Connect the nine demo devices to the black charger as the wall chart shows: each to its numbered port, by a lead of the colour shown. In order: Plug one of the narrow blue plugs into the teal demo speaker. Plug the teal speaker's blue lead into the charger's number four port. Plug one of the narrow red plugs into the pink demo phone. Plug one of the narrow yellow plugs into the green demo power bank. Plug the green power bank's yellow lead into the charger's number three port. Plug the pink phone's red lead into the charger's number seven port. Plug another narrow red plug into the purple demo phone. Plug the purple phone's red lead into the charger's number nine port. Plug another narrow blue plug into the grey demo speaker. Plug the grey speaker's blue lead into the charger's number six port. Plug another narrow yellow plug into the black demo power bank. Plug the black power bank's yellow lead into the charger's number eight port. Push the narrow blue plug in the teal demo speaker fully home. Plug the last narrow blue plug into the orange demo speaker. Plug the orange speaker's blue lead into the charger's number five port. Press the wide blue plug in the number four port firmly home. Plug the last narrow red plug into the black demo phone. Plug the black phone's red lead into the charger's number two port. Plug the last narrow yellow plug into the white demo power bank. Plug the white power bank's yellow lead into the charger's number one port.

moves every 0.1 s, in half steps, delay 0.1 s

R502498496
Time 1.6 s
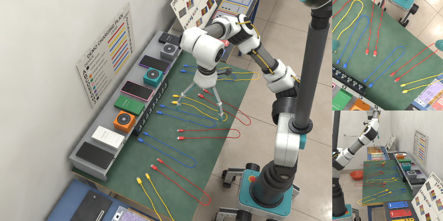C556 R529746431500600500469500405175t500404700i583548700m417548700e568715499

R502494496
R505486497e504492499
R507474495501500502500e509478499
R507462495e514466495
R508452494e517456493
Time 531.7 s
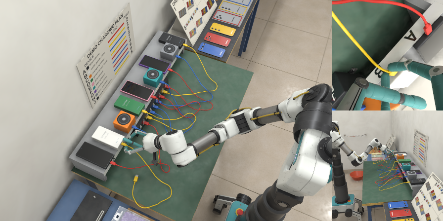C556 R450811421428564528436424509035t500553654i511500697m493499696e578793440

R498500501
R503500498
R508502494e505500504
R512500492
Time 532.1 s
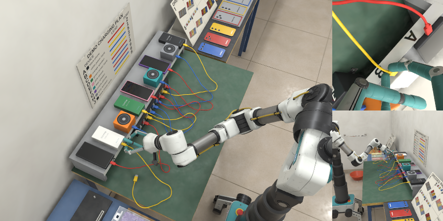C556 R451811421428564528436424509035t500553654i510503697m493501696e579794440

R510500493
hold
Ri490498496
Rm508499497
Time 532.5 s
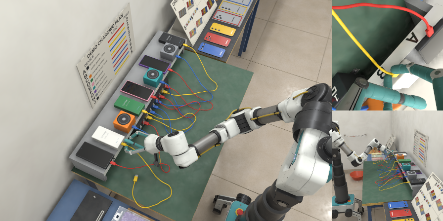C556 R452811420428564528436424510037t500553654i509507698m492505698e579794440

Ri490499497
Ri490500497
Ri507504499m493504499
Ri506503498m495503498
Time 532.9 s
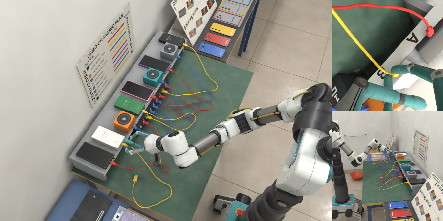C556 R452811420428564528436424510038t500553654i509509698m492506697e580794440

Ri507501498m494503498
Ri505501501m494503501
Ri502500503m496502503
Rm499500502
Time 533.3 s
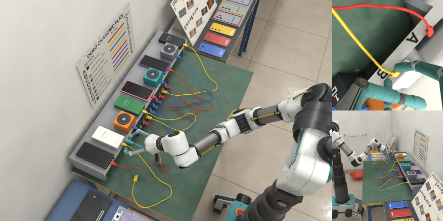C556 R452811420428564528436424510050t500553654i518511698m483510697e580794440

Rm500500502
hold
Rm499500501
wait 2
R519480489
R537466480500502500500
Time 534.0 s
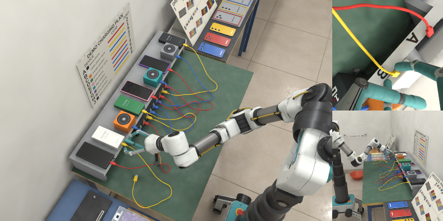C556 R453811420428564528436424510049t500553654i517511699m483510699e580794440

R551464461499512503500
R550472442498522504500
R538490425496532505500
R527500419495538506500e476510405
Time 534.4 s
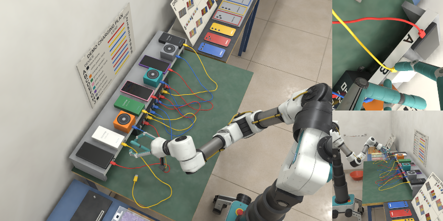C556 R461806412430563534439423517049t500553654i517511699m483510699e580797432

R521510418496542508500
R520510419496542508500
R520512419496542508500
R518514417496542508500
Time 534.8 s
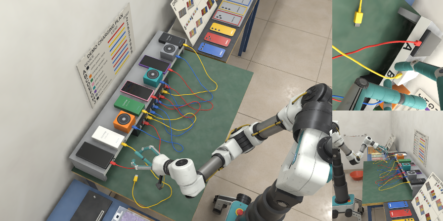C556 R464808399438561549449421534049t500553654i517511699m483510699e576797414

R516528417497542507500
R510542416498540504500
R507558418499536503500e477470399
R502568421498530501500e476464412
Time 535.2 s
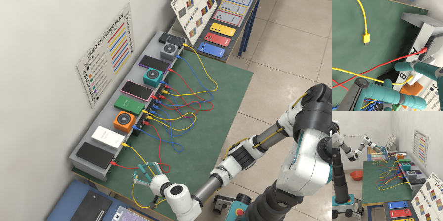C556 R467815386450560562461420546049t500553654i517511699m483510699e572794394

R501564434498522501500e462458451
R499550450498516501500e446454488
R501530473500510500500e454464510
R502514492
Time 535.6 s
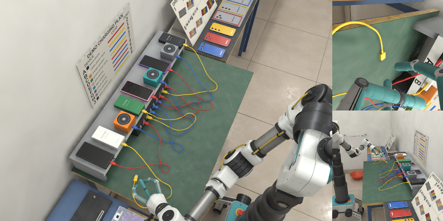C556 R467824377457559568468419550049t500553654i517511699m483510699e565787389

hold
R503498501497500499500
hold
hold
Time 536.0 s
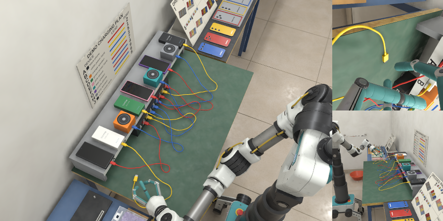C556 R467825377457560568468420551049t500553654i517511699m483510699e564786390

R502498499
hold
R503498501 B500501500
R504498502 B500502500
R505498504 B500503500
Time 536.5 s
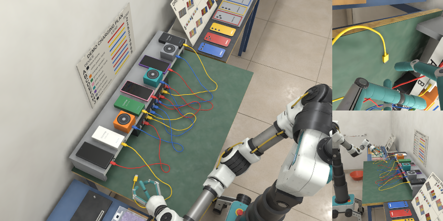C556 R467825377457560567468420551049t500553654i517511699m483510699e564786389

R505498507 B500504500
R506498508 B500504500
R507498510 B500505500
R508498512 B500506500
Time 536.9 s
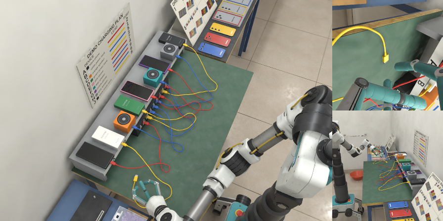C556 R467825376457560567468420551049t500553654i517511699m483510699e563787389

R509498516 B500507500
R509498516 B500508500
R510498518 B500509500
R511498519 B500510500
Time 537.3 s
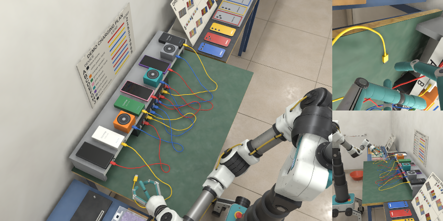C556 R467825376457560567468420551049t500553654i517511699m483510699e563789389

R512498521 B500511500
R514498524 B500511499
R515500526 B500512499
R515498529 B499513500
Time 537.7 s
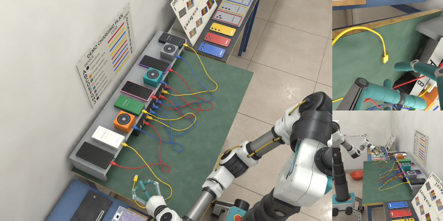C556 R467825376457560567468420551049t500553654i517511699m483510699e563791389

R515498529 B499513500
R515498529e508510533 B500514500
R516498530e509510535 B500514500
R515498533e510510536 B500515500
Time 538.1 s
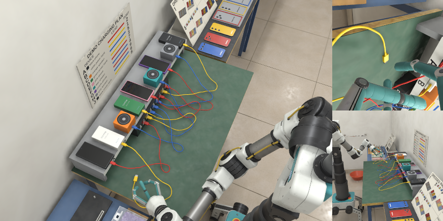C556 R467825376457560567468420551049t500553654i517511699m483510699e562793389

R518498534 B500515500
R519498535 B500516500
R519498535 B500516500
R519498535 B500517499
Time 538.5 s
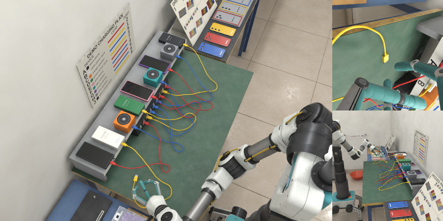C556 R467825377457560567468420551049t500553654i517511699m483510699e562795389

R519498535 B500517499
R519498535 B500517500
R519498538 B500517500
R519500538e515506540 B500517500
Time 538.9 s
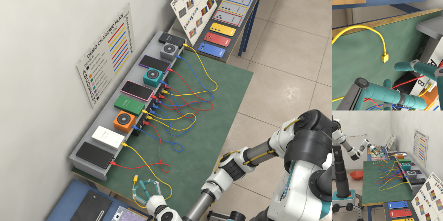C556 R467825377457560567468420551049t500553654i517511699m483510699e563798388

R519498538 B500517500
R519498538 B499517500
R519498538 B499517499
R520498537 B500517499
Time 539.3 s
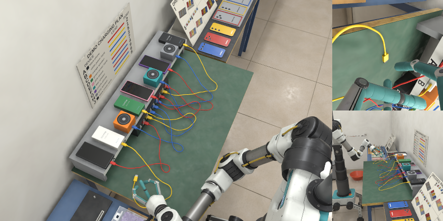C556 R467825377457560567468420551049t500553654i517511699m483510699e563799388

R520498537 B500517500
R519498535 B500517500
R519498535 B500516500
R518498534 B500516500
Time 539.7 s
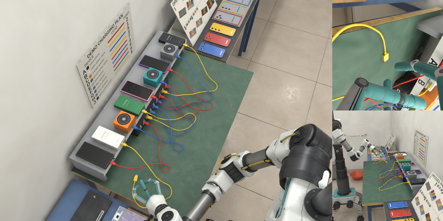C556 R467825377458560567468420551049t500553654i517511699m483510699e564800387

R516498535e518500536 B500515500
R517498532 B500515500
R517498532 B500515500
R516498530 B500514499
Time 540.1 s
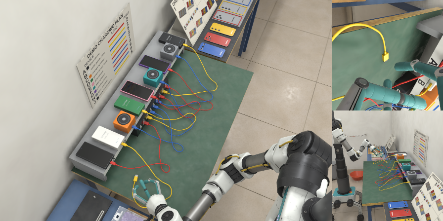C556 R467825377458560567468420551049t500553654i517511699m483510699e564800386

R515498529 B500513499
R515498529 B500513500
R516498528 B500512500
R514498524 B500511500
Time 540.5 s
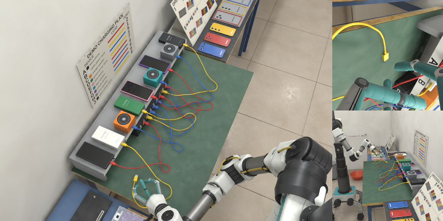C556 R467825378458560568468420551049t500553654i517511699m483510699e565800385

R513498523 B500510500
R512498521 B499510500
R511498519e510496522 B499509500
R511498517 B500508500
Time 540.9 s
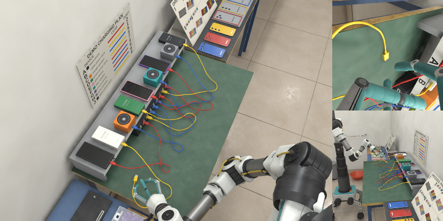C556 R468825378458560568468420551049t500553654i517511699m483510699e566800385

R509498513 B500507500
R506498513 B500506500
R507498510 B500505500
R506498508 B500505500
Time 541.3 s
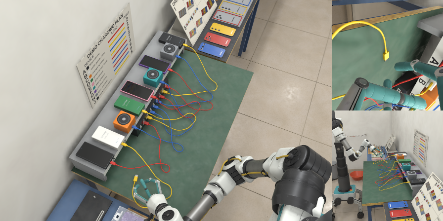C556 R468825378458560568468420551049t500553654i517511699m483510699e567800385

R505498507 B500504500
hold
R503496501 B500501500
hold
